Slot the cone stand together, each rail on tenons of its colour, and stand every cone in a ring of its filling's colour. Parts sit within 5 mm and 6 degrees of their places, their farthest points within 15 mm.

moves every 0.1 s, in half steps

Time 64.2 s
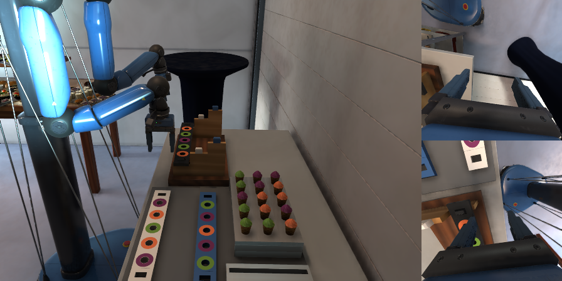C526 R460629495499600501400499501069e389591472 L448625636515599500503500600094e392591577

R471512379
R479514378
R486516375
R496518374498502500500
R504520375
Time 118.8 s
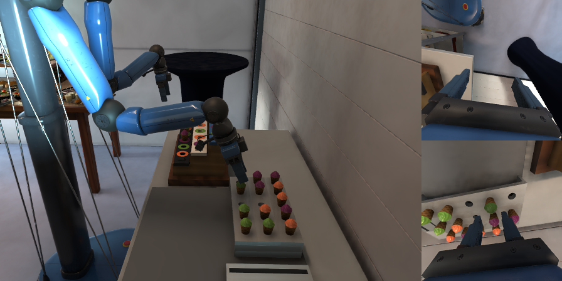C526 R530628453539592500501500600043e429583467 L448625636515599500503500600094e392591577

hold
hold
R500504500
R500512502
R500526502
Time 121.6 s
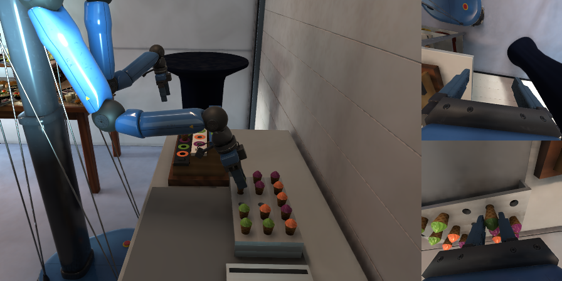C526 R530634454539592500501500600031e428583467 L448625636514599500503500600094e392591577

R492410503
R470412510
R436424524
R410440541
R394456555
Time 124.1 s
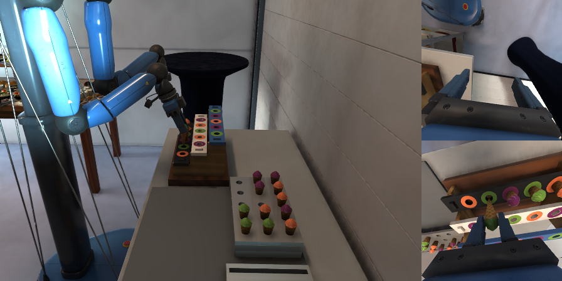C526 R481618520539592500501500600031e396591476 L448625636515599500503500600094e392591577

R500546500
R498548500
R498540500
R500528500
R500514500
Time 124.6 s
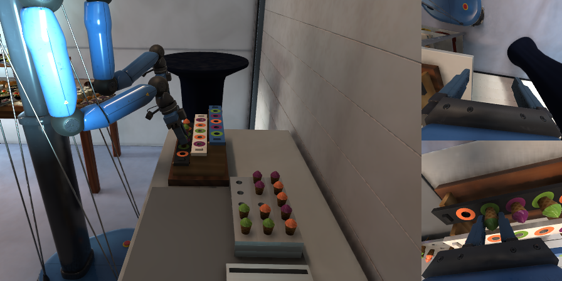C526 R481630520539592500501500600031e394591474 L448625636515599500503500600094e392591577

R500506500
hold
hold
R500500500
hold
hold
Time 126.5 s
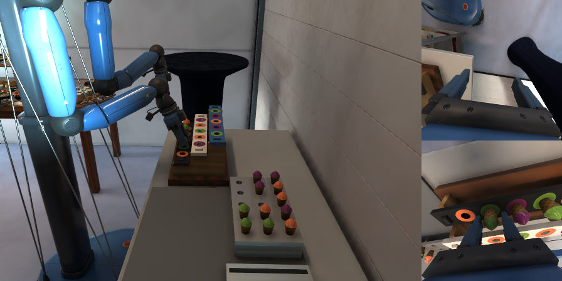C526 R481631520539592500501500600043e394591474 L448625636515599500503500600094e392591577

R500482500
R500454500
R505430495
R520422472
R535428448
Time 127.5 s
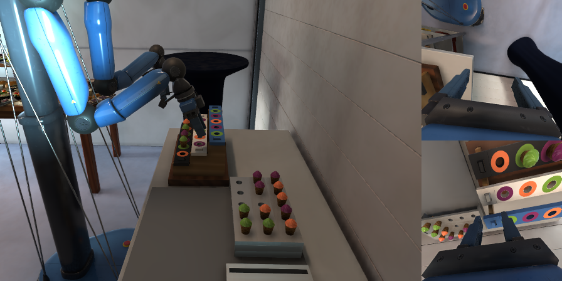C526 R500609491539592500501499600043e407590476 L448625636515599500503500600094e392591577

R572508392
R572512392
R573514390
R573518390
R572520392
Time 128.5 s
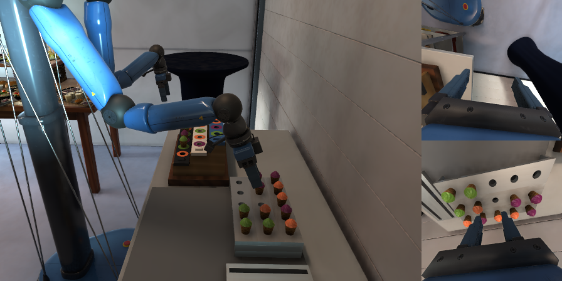C526 R539620432539592500501499600043e441575457 L448625636515599500503500600094e392591577

R539548445
R520536472
R505522493
R500510502
hold
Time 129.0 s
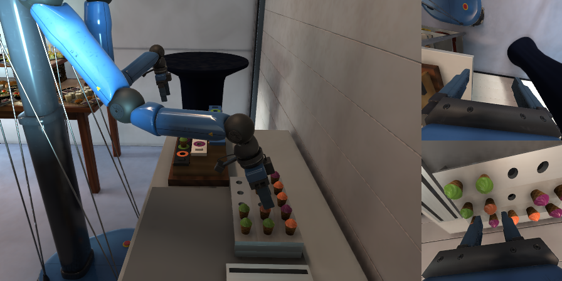C526 R544628424539592500501500600043e447570452 L448625636515599500503500600094e392591577

hold
hold
hold
hold
R500504500
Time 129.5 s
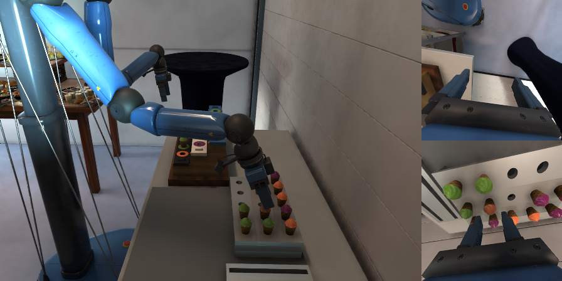C526 R544628424539592500501500600043e447570453 L448625636515599500503500600094e392591577

R500510500
R502524500
R500538498
R500538498
R500530500
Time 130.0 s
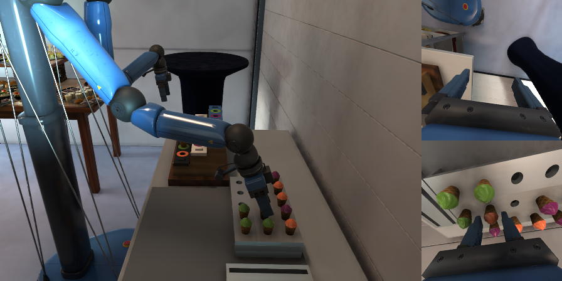C526 R545636424539592500501500600043e448569452 L448625636515599500503500600094e392591577

R500516500
R500506500
hold
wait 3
R500500500500500500490
hold
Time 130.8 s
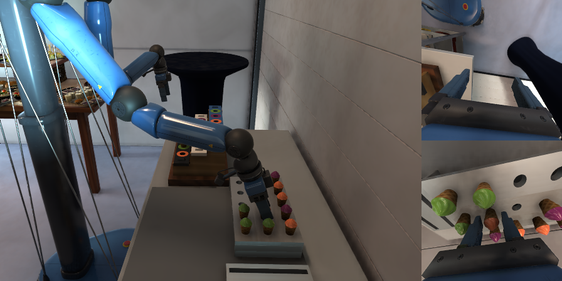C526 R545638424539592500501500600043e448569452 L448625636515599500503500600094e392591577

hold
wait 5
R500500500500500500497
hold
R500496500
R498494500
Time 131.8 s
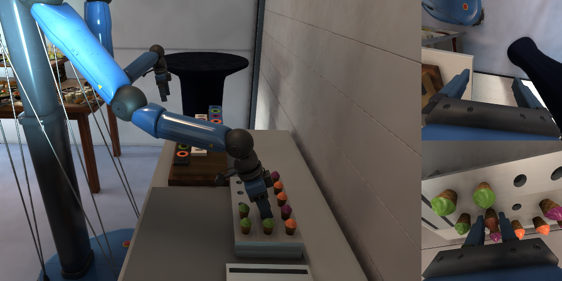C526 R545638424539592500501500600031e449568452 L448625636515599500503500600094e392591577

R498480500
R500458500
R500440502
R498434504
R486440516
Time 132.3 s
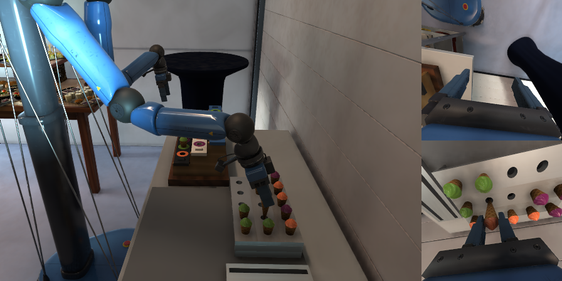C526 R545626424539592500501500600031e447570453 L448625636515599500503500600094e392591577

R469456540
R449466564
R435466582
R428466592
R425470595
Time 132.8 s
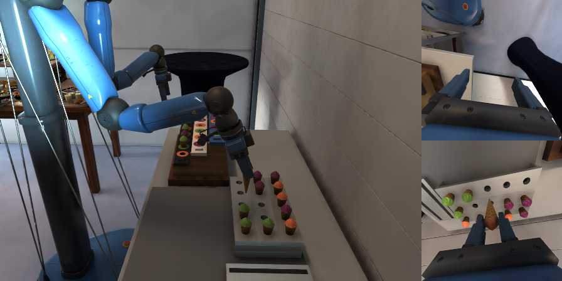C526 R530615442539592499502500600031e433581462 L448625636514599500503500600094e392591577

R425472597
R425472597
R425472595
R425474595
R425476597
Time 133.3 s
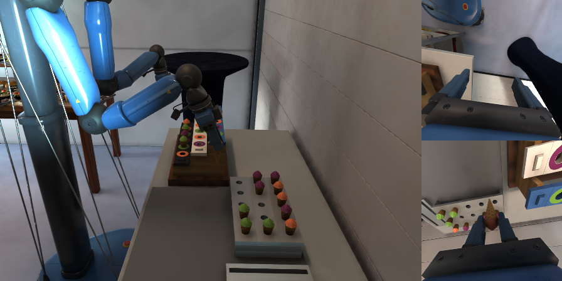C526 R510607468539592499502500600031e415588472 L448625636514599500503500600094e392591577

R425480599
R423486599
R423494599
R425510595
R432528588
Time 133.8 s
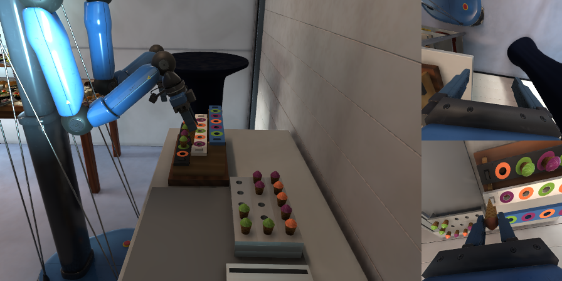C526 R489604494539592499502500600031e400591475 L448625636515599500503500600094e392591577

R449544568
R469556540
R486552518
R495534505
R500516502
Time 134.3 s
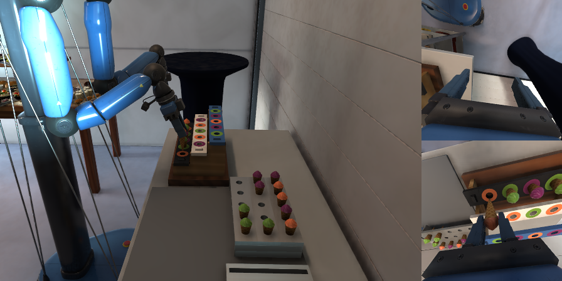C526 R481616505539592499502500600031e391591472 L448625636515599500503500600094e392591577

hold
hold
hold
R500502500
R500508500
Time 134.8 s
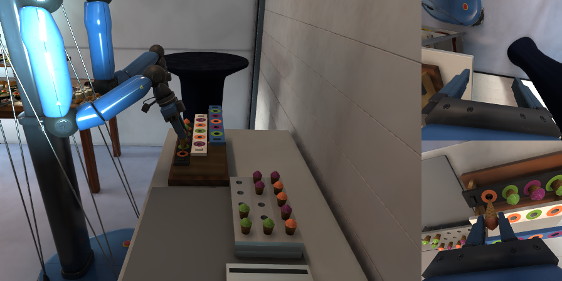C526 R481617505539592500501500600031e391591472 L448625636515599500503500600094e392591577

R498522500
R498536502
R498544502
R500546500
R500538500
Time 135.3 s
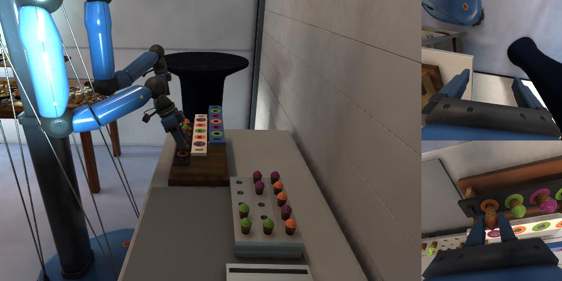C526 R481628505539592500501500600031e388591471 L448625636515599500503500600094e392591577

R498526500
R498514500
R500506500
hold
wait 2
R500500500500500500512
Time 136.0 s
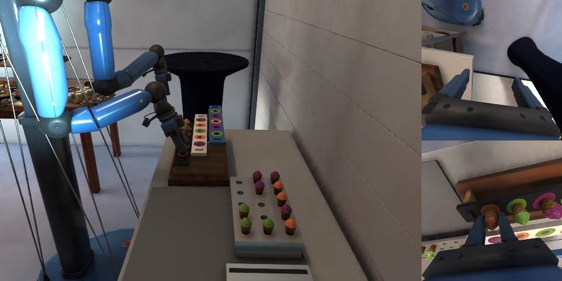C526 R481631505539592500501500600031e387591470 L448625636515599500503500600094e392591577

hold
hold
hold
hold
hold
R500496500
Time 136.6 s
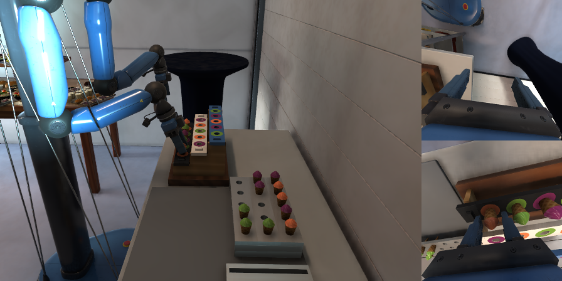C526 R481631505539592500501500600043e387591471 L448625636515599500503500600094e392591577

R500490500
R500472500
R500448500
R513432494
R533426482
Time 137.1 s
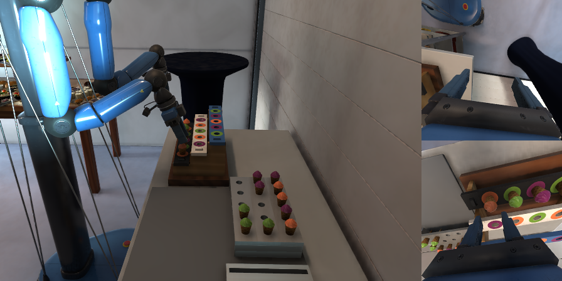C526 R483618504539592500501500600043e390591472 L448625636515599500503500600094e392591577

R559434467
R585452452
R600470442
R607482437
R609492437
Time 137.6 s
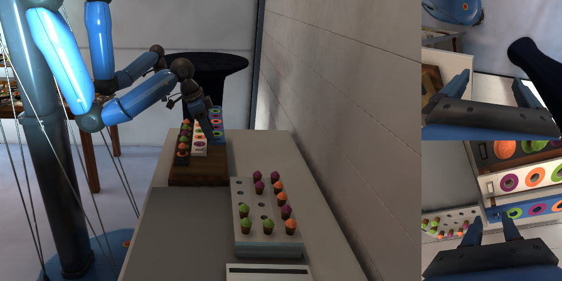C526 R508608489539592500501500600043e411589477 L448625636515599500503500600094e392591577

R609498437
R607508439
R605518439
R600532442
R593550447
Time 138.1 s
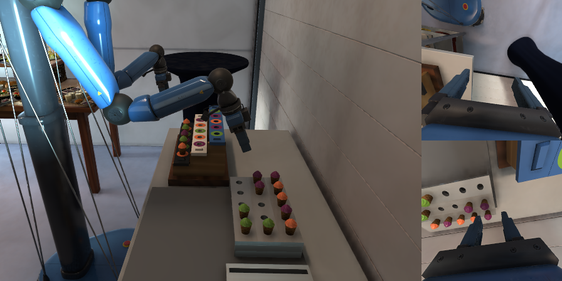C526 R534612474539592500501500600043e435581474 L448625636515599500503500600094e392591577

R572564461
R541570477
R517560490
R504536499
R498516502
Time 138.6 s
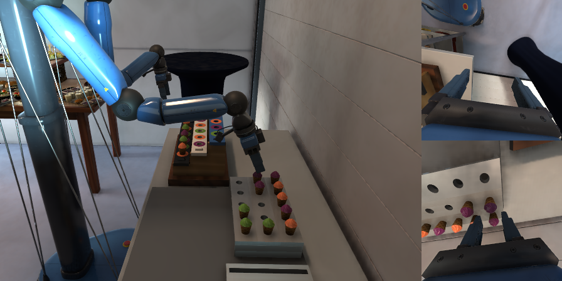C526 R545627468539592500501500600043e443576471 L448625636515599500503500600094e392591577

hold
hold
hold
hold
R500500500
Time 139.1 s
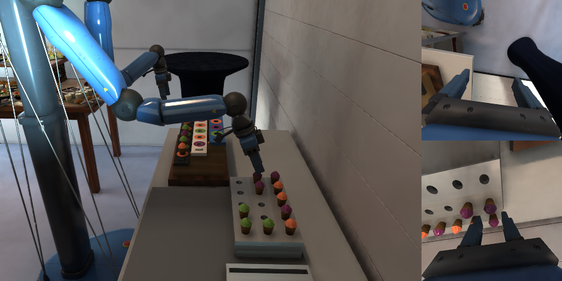C526 R545628468539592500501500600043e442576471 L448625636515599500503500600094e392591577

R500502500
R500506500
R500518500
R502534498
R502540498
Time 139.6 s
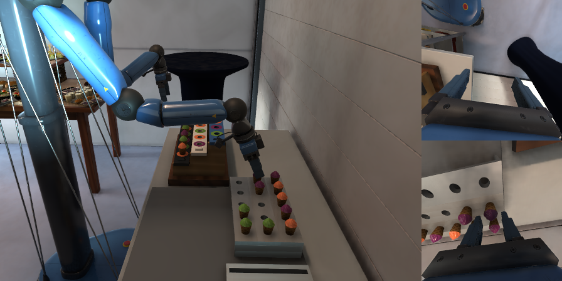C526 R545634468539592500501500600043e443576471 L448625636515599500503500600094e392591577

R500534500
R500524500
R500512500
hold
hold
R498500500500500500490
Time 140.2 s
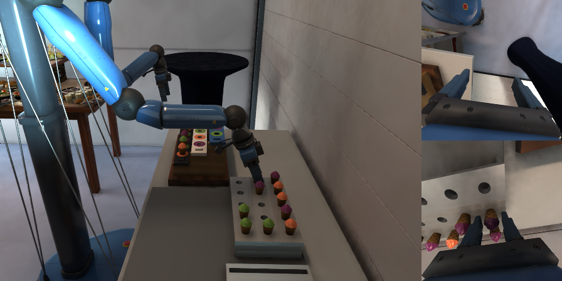C526 R545638468539592500501500600043e443576471 L448625636515599500503500600094e392591577

hold
R500500500
hold
hold
hold
R500498500500500500497
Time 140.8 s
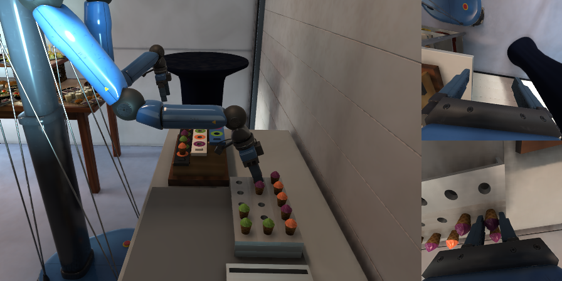C526 R545638468539592500501500600033e443576471 L448625636515599500503500600094e392591577

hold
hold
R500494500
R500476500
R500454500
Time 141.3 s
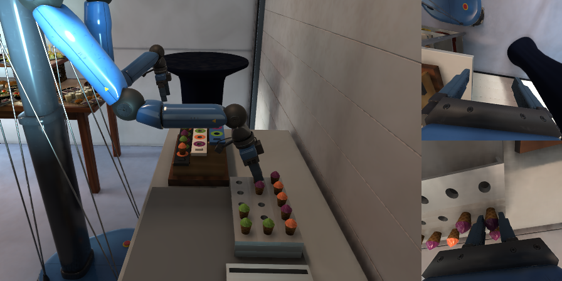C526 R545636468539592500501500600031e443576471 L448625636515599500503500600094e392591577

R498426502
R495400505
R487390523
R476396549
R464412574
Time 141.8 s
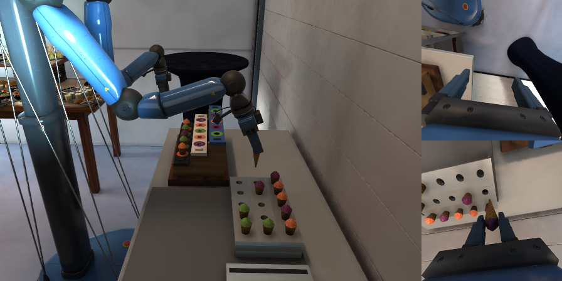C526 R543610473539592500501500600031e442576473 L448625636515599500503500600094e392591577

R454432591
R447450602
R446462610
R443472612
R443480612
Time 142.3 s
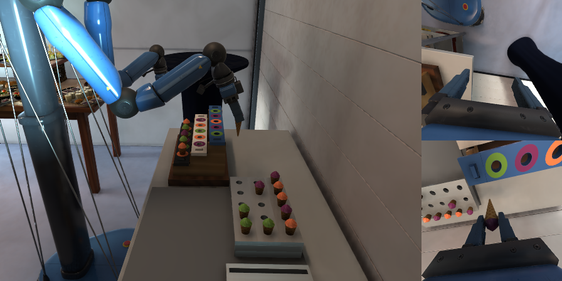C526 R529596501539592499502500600031e436579484 L448625636515599500503500600094e392591577

R443486612
R443490614
R443492612
R443494612
R443498612
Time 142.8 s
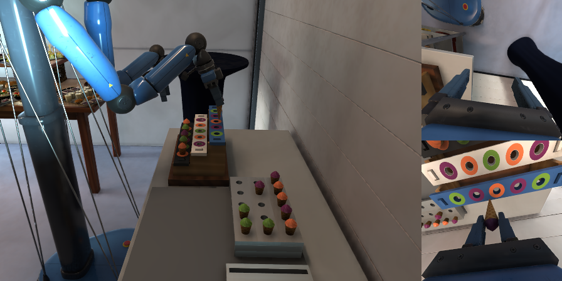C526 R513594532539592499502500600031e430580496 L448625636515599500503500600094e392591577

R443504612
R444514608
R447524602
R457536583
R471550555
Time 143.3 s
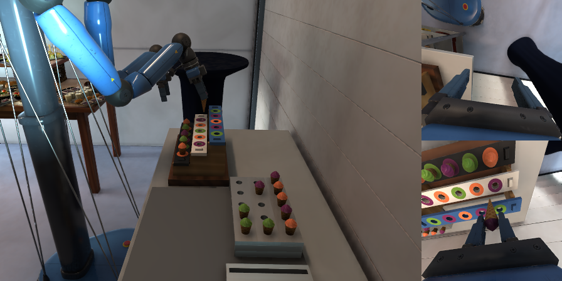C526 R498599560539592499502500600031e425578507 L448625637515599500503500600094e392591577

R486546528
R495530509
R500514500
hold
hold
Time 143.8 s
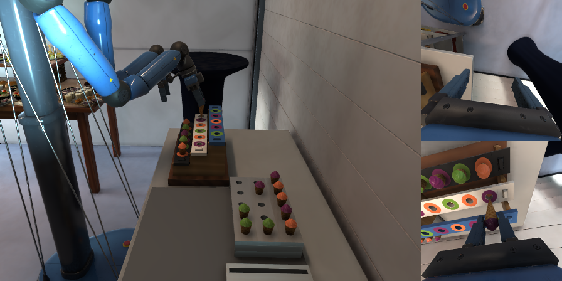C526 R497606563539592500502500600031e423579508 L448625636515599500503500600094e392591577

hold
R498502500
R498508500
R498522500
R498536500
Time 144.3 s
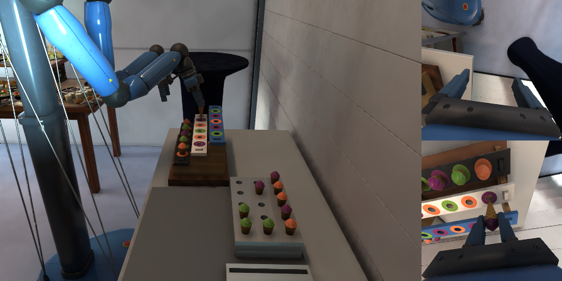C526 R496609564539592500501500600031e423579507 L448625636515599500503500600094e392591577

R496544499
R498546500
R500538500
R500526500
R500514500
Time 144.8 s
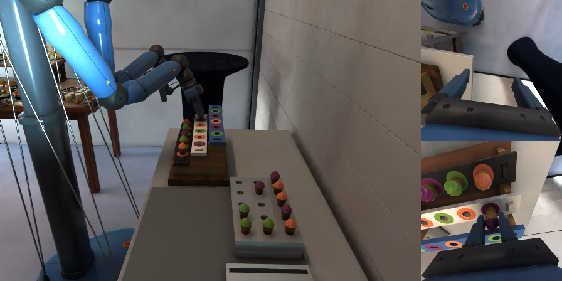C526 R496620564539592500501500600031e421580505 L448625636515599500503500600094e392591577

R500506500
hold
hold
R498500500500500500512
hold
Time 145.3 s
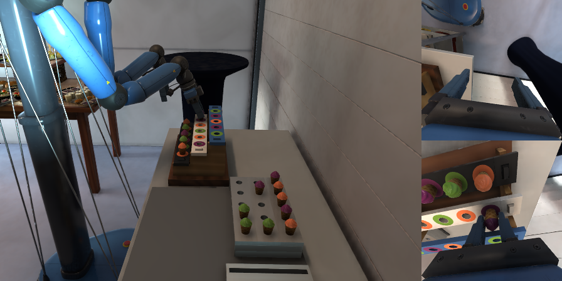C526 R496620564539592500501500600031e421580505 L448625636515599500503500600094e392591577

hold
hold
hold
hold
R500498500
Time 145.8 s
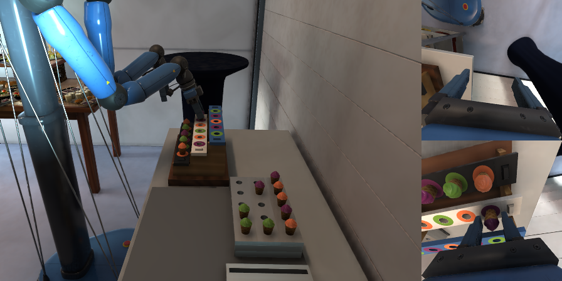C526 R496620564539592500501500600043e421581505 L448625636515599500503500600094e392591577

R500492500
R500484500
R500464500
R502448496
R515452476
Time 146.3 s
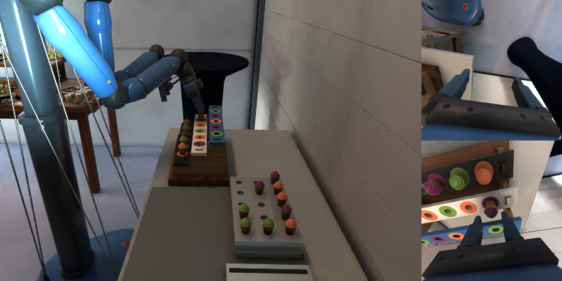C526 R496612563539592500501500600043e422580506 L448625636515599500503500600094e392591577

R531466449
R547482419
R557492398500500498500
R563500389501500496500
R565504387
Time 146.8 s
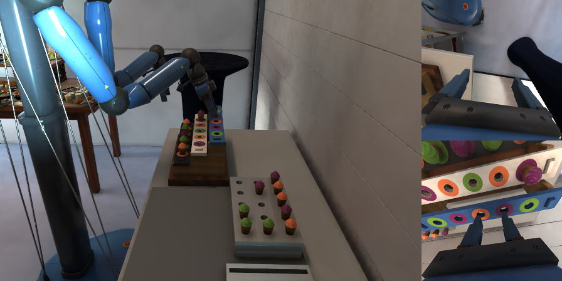C526 R511609538541591500501499600043e425582497 L448625636515599500503500600094e392591577

R563506387499500496500
R563508389
R565510389499502496500
R565510389
R565510389501500496500
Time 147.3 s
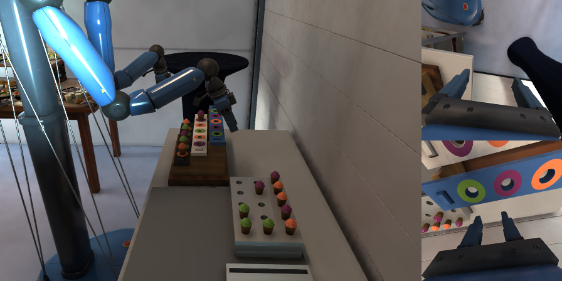C526 R529611507543590500502500600043e430582486 L448625636515599500503500600094e392591577

R565510387501500494500
R563514389499500496500
R562516391499500496500
R564518391499500496500
R564520391499500496500
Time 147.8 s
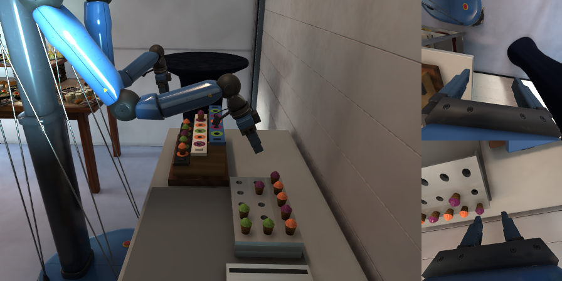C526 R547616476546589500501500600043e439578475 L448625636515599500503500600094e392591577

R562526391501500496500
R558532396
R547540417
R534544442
R518532470
